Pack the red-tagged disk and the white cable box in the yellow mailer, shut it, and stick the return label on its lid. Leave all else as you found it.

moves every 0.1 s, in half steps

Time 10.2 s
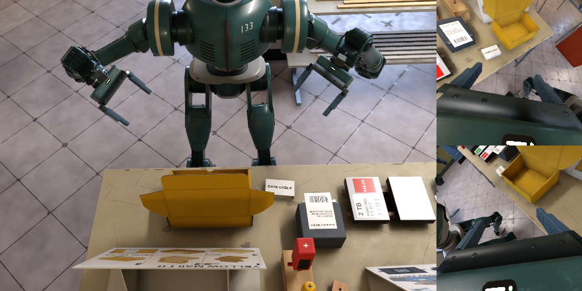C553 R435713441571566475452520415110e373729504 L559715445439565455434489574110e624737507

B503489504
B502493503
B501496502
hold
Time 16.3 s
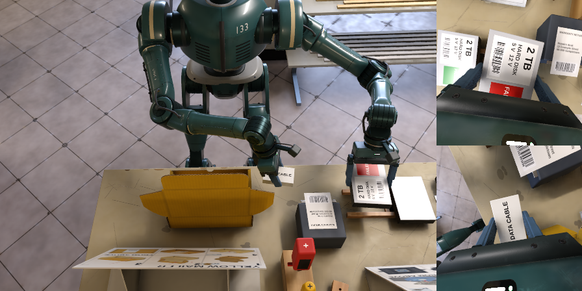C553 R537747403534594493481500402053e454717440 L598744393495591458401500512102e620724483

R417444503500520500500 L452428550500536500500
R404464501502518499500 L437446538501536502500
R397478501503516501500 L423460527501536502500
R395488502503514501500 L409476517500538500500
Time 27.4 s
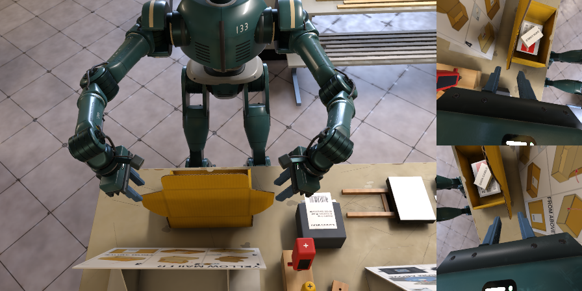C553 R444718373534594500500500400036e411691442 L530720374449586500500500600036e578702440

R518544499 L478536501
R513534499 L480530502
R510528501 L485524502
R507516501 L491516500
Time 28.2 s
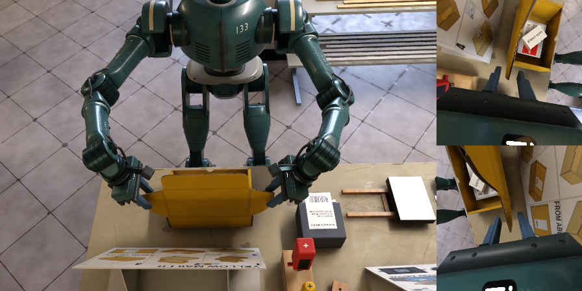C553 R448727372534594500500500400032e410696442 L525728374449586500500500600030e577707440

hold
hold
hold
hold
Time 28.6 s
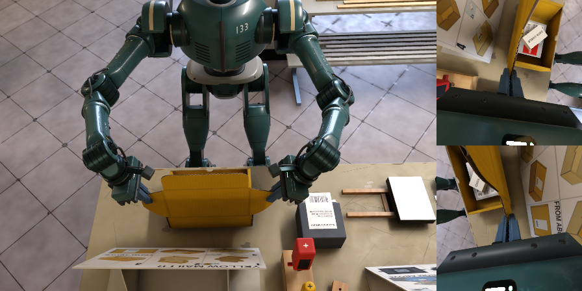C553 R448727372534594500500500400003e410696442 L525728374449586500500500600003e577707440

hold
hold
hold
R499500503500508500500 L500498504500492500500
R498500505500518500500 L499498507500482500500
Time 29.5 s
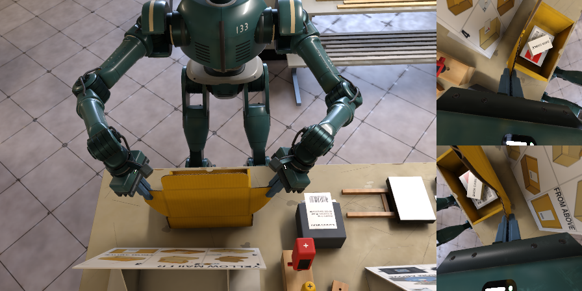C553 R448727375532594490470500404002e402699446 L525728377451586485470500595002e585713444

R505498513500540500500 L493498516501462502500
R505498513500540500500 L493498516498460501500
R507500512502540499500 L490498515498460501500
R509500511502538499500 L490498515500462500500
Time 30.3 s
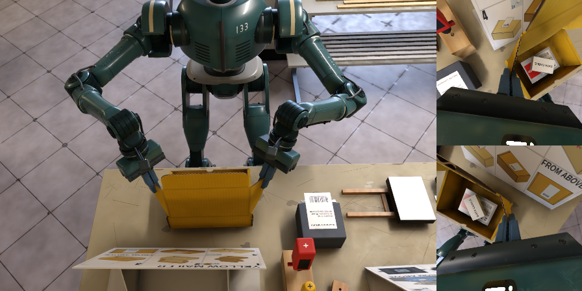C553 R451726380522594473423500436002e395700450 L521728383467586460423500564002e590717448

R512502509502538499500 L484498509500460500500
R514500508502538499500 L484496509500462500500
R514500508500538500500 L484496509498462501500
R516500507501538502500 L483496507498462501500
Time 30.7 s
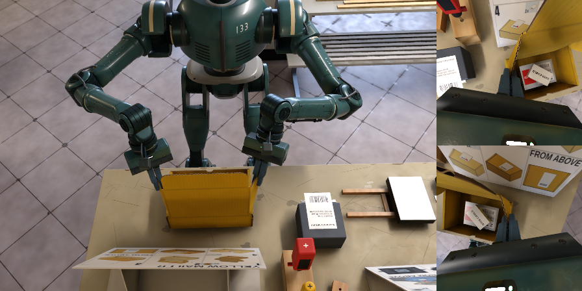C553 R453726382515594469409500458002e396700450 L518728385478586454409500542002e586717446

R515500506501538502500 L482496505499462498500
R515502506500538500500 L482496505497462499500
R515504510495536498500 L482500508493462499500
R517506513490534499500 L484502512487464501500e483488491
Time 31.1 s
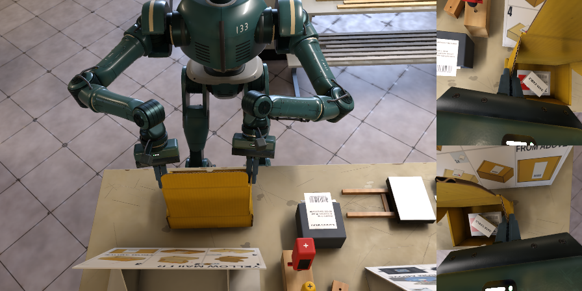C553 R456727383505593464401500485002e398699448 L515728386492585448401500515002e580717443

R514508517481530499500 L485506518480470502500e502476495
R512512521476526498500 L487508521474476503500e512472498
R508518526469518499500 L490514524467484503500e517480502
R505522525465510499500 L493516525464490502500e516490505
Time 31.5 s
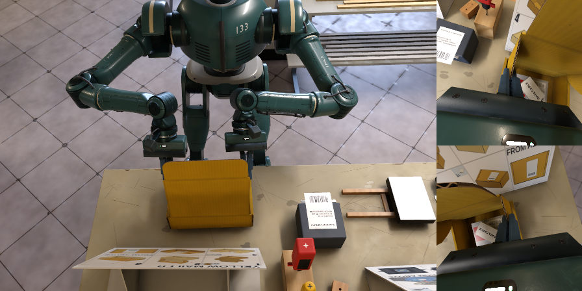C553 R458729387499586448400501505002e395702450 L512731391503574433400499495002e581712443

R503524526463504500500 L496520525463496500500e517496506
R502526524464500502500 L497520523462500501500e515492506
R501528522465498504500 L498524522465504499500e519492505
R500528521468496504500 L497522520467506498500e508490502
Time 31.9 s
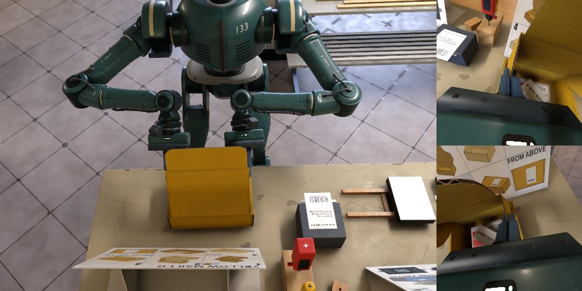C553 R459734393498566425400504506003e389707455 L512737396504551414400497493002e585711444

R498526517472496504500 L494518517471508498500e495448491
R498522513480496505500 L494514515477508497500e484406484
R499514507490496506500 L498506508e484424488
Le494466497
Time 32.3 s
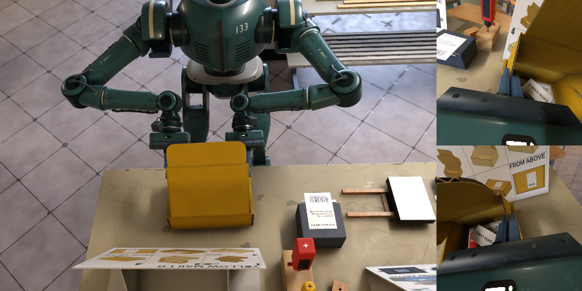C553 R458737395499556417400503503003e386711459 L513740398503539408400498496002e583699442

hold
hold
R503506501499500503520
hold
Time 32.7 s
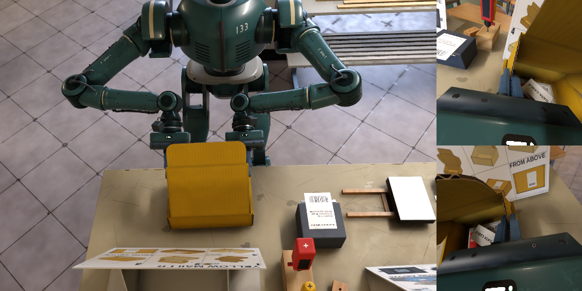C553 R459737395499556417400503503011e386712459 L512740398503540408400498496002e583698442

R500504500
R497502499501500502500
hold
hold
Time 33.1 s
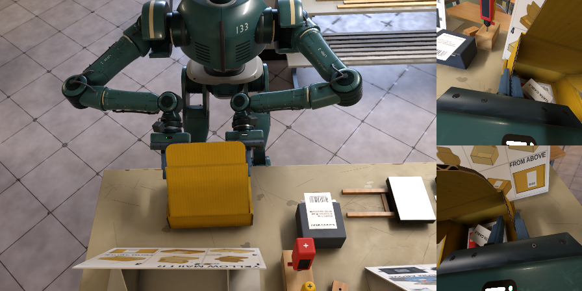C553 R458737395499556417400502503023e386712459 L512740398503540409400498496002e583697442

R499494507
R498484522
R498474533507498501500
R500468537519496501500 L500500500497500499500
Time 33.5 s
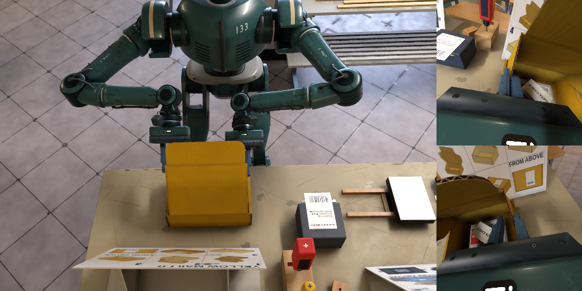C553 R458735399499558418400502502023e385710460 L512740398502540408400498497002e583697442

R502472531529494502500
R501480518536492503500
R506482510538490502496
R513476511538488502500
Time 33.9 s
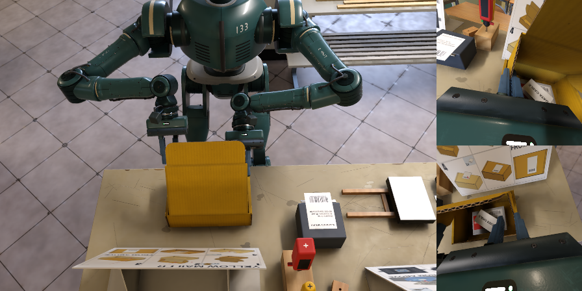C553 R459729404503577437400500496019e386704458 L512740398502540408400498497002e583698442

R531462519531482503488
R551442529520472503500
R564428533510466501496
R570422534507464501500
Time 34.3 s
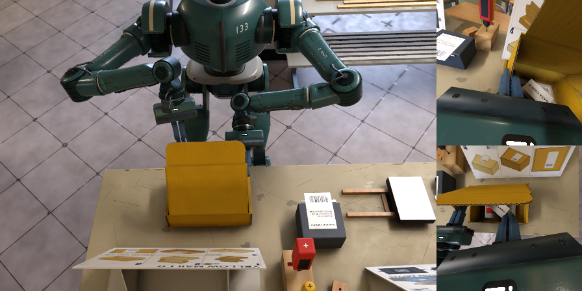C553 R470716410513585449403500475003e393697452 L512740398502540408400498497002e583698442

R572422517505464502495e547452469
R571426487506464503500
R562444463509466504500
R548470447511468503500
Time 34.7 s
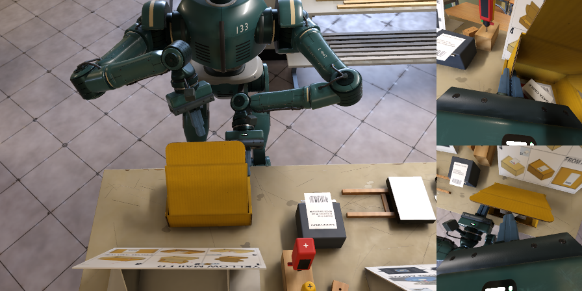C553 R484703407522589459413499451000e404688445 L512740398502540408400498497002e583697442

R529504449508474502500
R510536460506482503500
R499546482501490502500
R498536505495496498500
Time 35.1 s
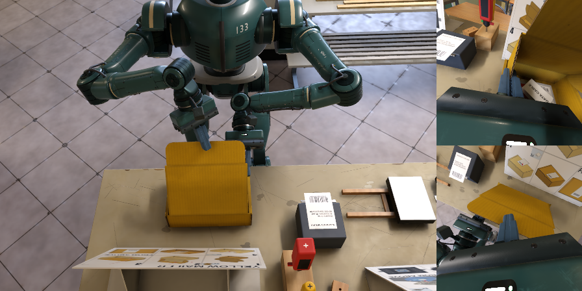C553 R486708400525591466419500441000e409691443 L512740398502540408400498497002e583697442

R498526522492500493500
R500530525492500493500
R501534522493500495500
R504536519493500495500
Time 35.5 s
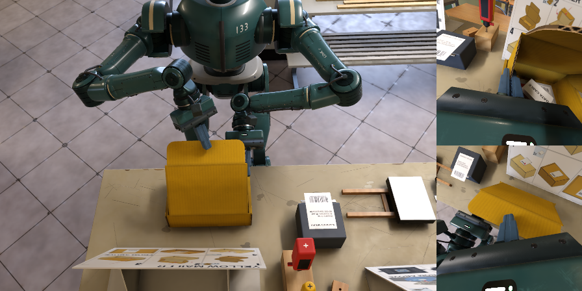C553 R486714405530586459419500441000e404695445 L512740398502539408400498497002e583698442

R504538516493500495500
R505538513494500494500
R506538510494500494500
R506536506494500494500
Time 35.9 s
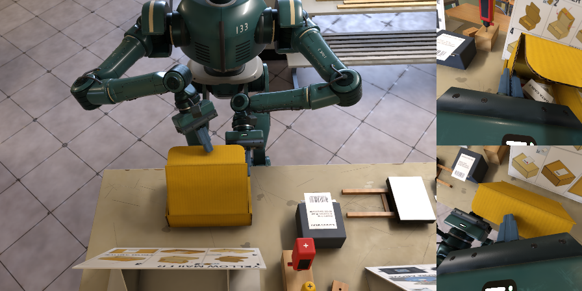C553 R487720407534582454419500441000e400700447 L512740398502539408400498497002e583698442

R505528504496500498500 L501498497500500500520
hold
hold
R502506499
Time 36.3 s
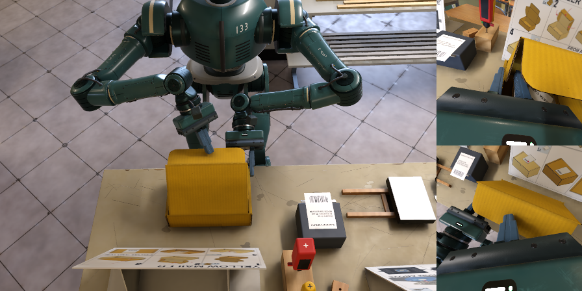C553 R487723407534581453419499441000e399702448 L512740398502539408400498497022e583698442

hold
hold
L499496510e497492499
L499490526e494474497
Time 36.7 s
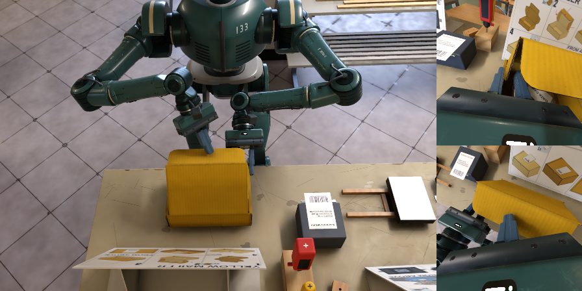C553 R487723407534582453419499441000e399703448 L512739398502539408400498497022e583697442

L503482542503502501500e493450499
R502504499499500498500 L512476553506504499500e503440505
L515480547506504499500e514458508
L510490522
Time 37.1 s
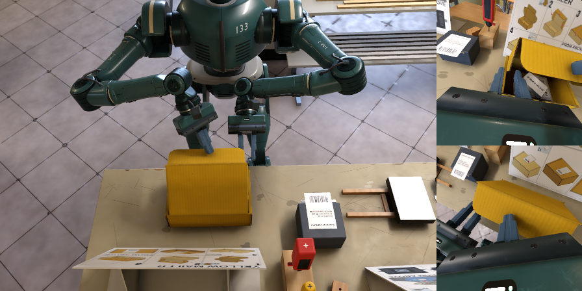C553 R487723408534581453420500441000e399703448 L514735409500542409400499500022e583687443

L503500505
hold
hold
L525504488512510498500
L553506477523520496500
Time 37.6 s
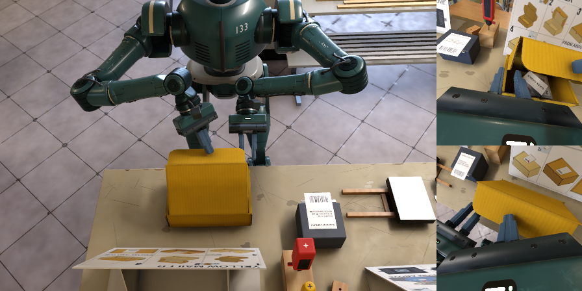C553 R487723408535581453420500441000e399703448 L515735408498545411400499502022e587686444

L568508473528524496500
L561510474529526495497
L549514468528526493500e568480563
L536520459526526492492e540480542
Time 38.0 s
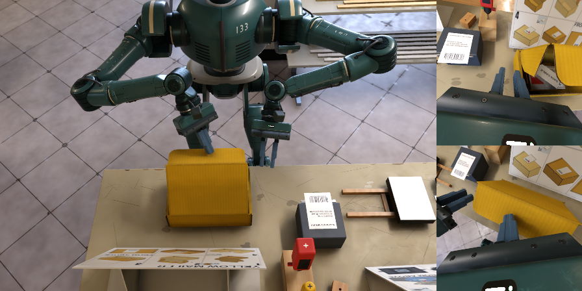C553 R487723408534581453420500441000e399703448 L527737404486560421402501518019e607682459

L519528448523528492500e508486514
R501504497 L505534440520528491496
L496538436520530491500
L493538435520532491500
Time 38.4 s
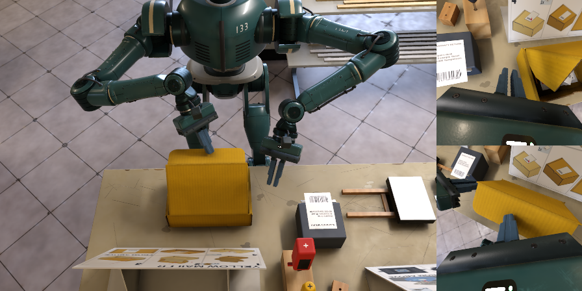C553 R487723408534581453420500441000e399703448 L530744390474575439409502540008e606680459

L492536433517532490500
L489536435516532491492
L482536439512536493500
L476534442507538496500
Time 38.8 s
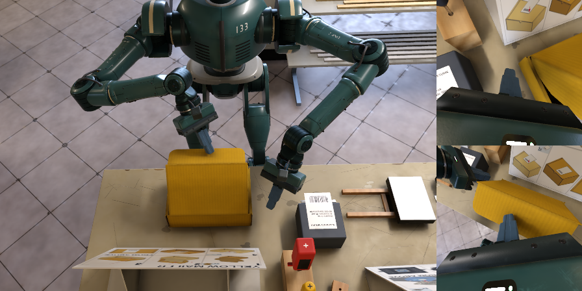C553 R487723408534581453420500441000e399703448 L527751377466582455421500561000e597682451

L472532447502538499500
L469530453498538501500
L467526466498538504500
L465522479498538504500
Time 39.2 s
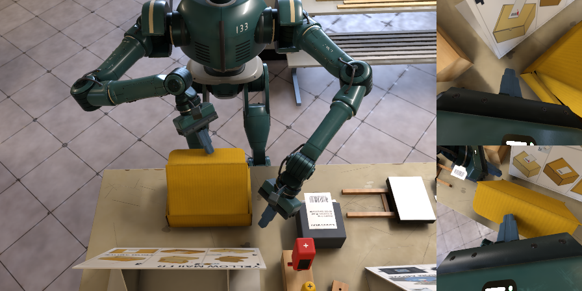C553 R487723408534581453420500441000e399703448 L520757367454582467441499581000e589695444

L466520492496536505500
R501506497 L468520504496532505500
R501518497498500497500 L476520514497520502500
R501534497495500496500 L485518518
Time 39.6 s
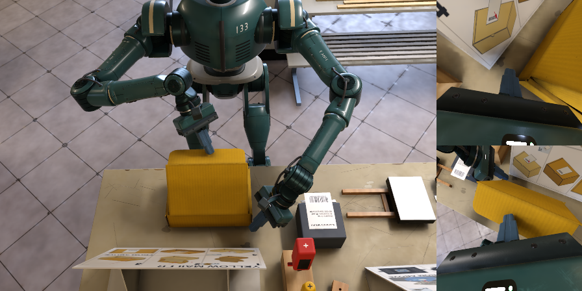C553 R488724407535581452420500440000e399703448 L514761367445580476460500592000e584702442

R499542494493500495500 L493514513500500500500
R497540490493502495500 L500506504
R495538491495502496500
R493538495
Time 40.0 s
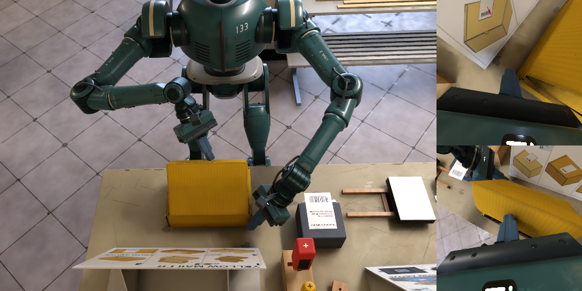C553 R488731407538577449420500440000e396709451 L513762369445580476460500592000e585703443

R493544499
R493548504
R498552508
R496552509
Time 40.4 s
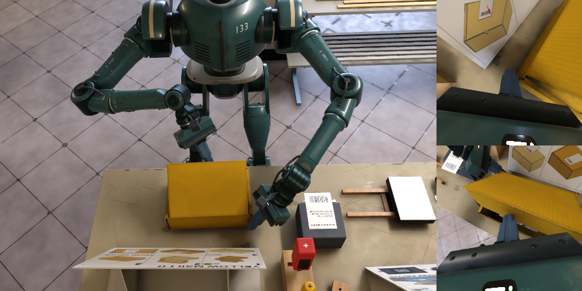C553 R487738408539577448420500440000e394713453 L513762369445580476460500592000e585703443

R496552509
R498548508
R500540509500500500500
R501532506
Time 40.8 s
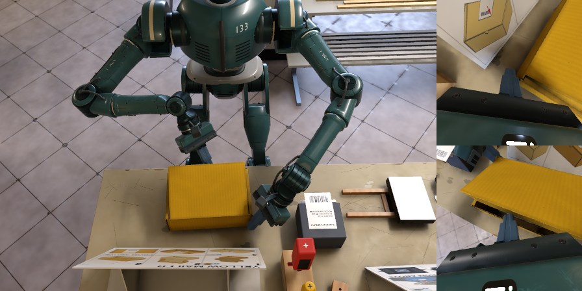C553 R486748411538577449420500440000e393718455 L513762369445580476460500592000e585703443

R501520502
hold
hold
hold
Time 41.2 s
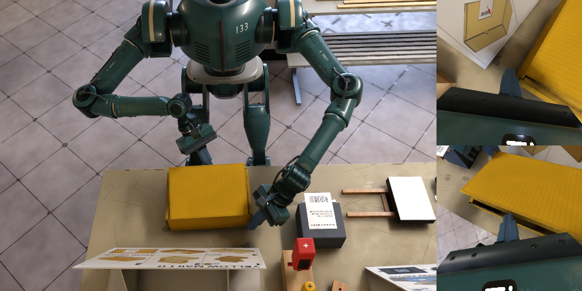C553 R486750411538577449420500441000e393719456 L513762369445580476460500592000e585703443

R499494507
R500482516e496484498 L500500500
R497458520504500502500 L505490493
R496440514508500507500 L515476487
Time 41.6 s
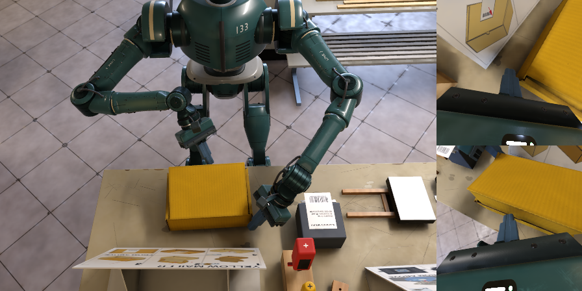C553 R486745415537578450420500440000e393716455 L514761368445580476460500592000e585703443

R495434482515498510500 L536450498499500498500
R494444444519498512500 L557432516495500496510
R497474421515498510500 L567436529486502487508
R500510422509500508500 L567458538478502478512
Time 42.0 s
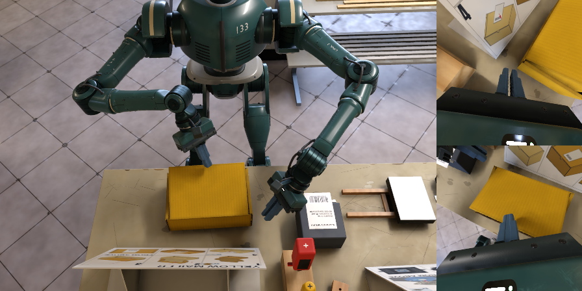C553 R485736403531586459420500439000e398708449 L525749372450582471461509592006e594695447

R500538459505500504500 L559474540475504473500
R501552497 L556482537475504473509e550454543
R500554516 L553486537474504474500e542458541
R501548513 L552488535473504472505
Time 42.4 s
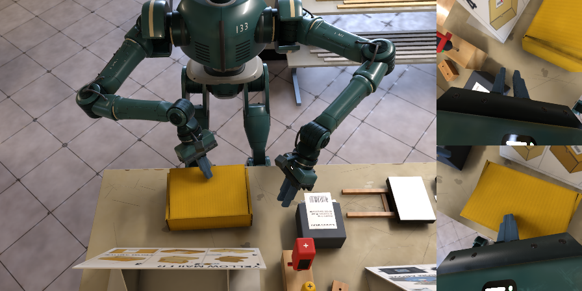C553 R485746401530587460421500439000e400711449 L537745380466583455468535588021e605685457

R503544510 L554490534474502471500
R504538507 L555488536474502471506
R503524505 L555486536473504472500
L555486536474504474505
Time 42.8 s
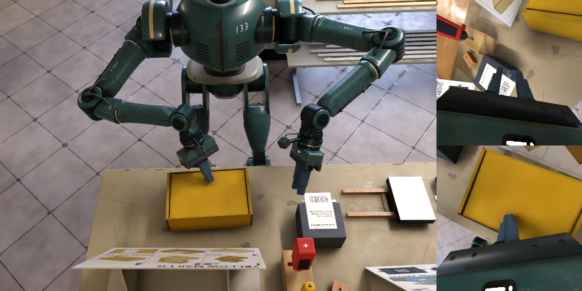C553 R486752402530587460420500439000e400715450 L548743387481579441477555581028e614682467

L552486535475502473500
L552484535474502471505
L553488532473504472500
L550494527474504474500
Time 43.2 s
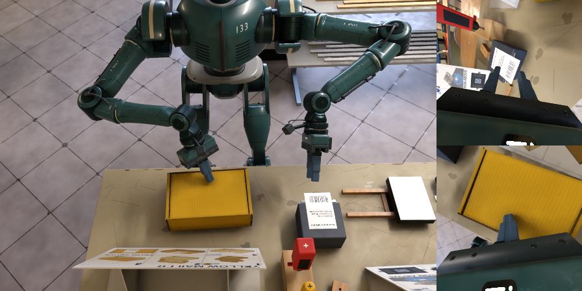C553 R486752402530587460420500439000e400715450 L560740395495566425494574567038e621685477

L535518501482502480500
L518540476491500489500
L507534475497500495500
hold
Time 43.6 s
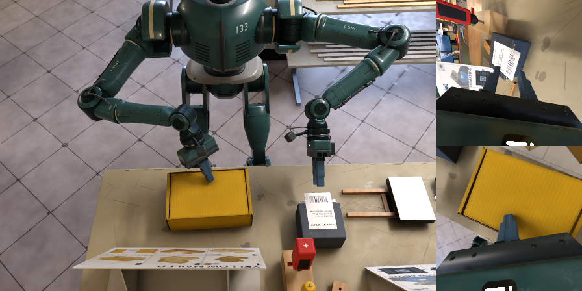C553 R486752403530587460421500439000e400715450 L564746392500562421500579562038e622688477

hold
L500500500
hold
L500504496
L499510489
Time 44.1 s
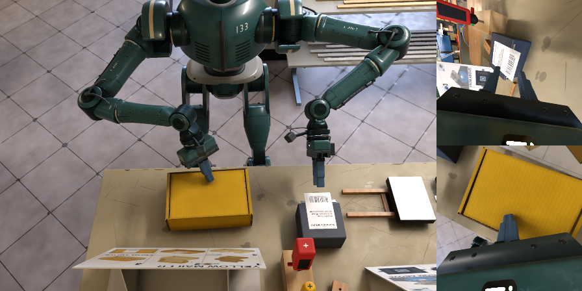C553 R486752403530587460420500439000e400715450 L564746392500562421500579562038e622689477

L497514483
L496518481
L497520479500498500500
L497518479500498500492
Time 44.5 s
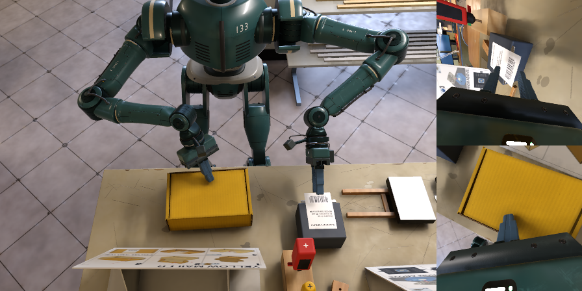C553 R486752403530587460420500439000e400715450 L563750387501562421500579562038e620690473

L498506485
L501494493500500500484
L500486496
L500484488
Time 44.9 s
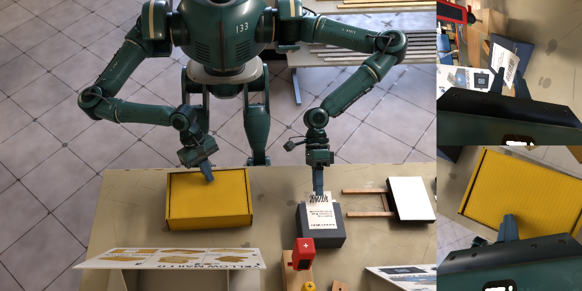C553 R486752403530587460420500439000e400715450 L563749386501562422499578562022e619689472

hold
L501498493498500501478
hold
hold
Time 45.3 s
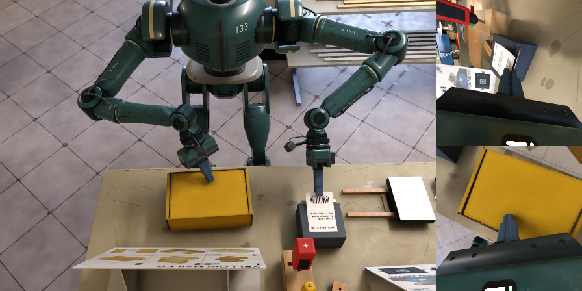C553 R486752403530587460421500439000e400715450 L563748385501562421499579562004e619689472

hold
hold
hold
R499498498 L500500500
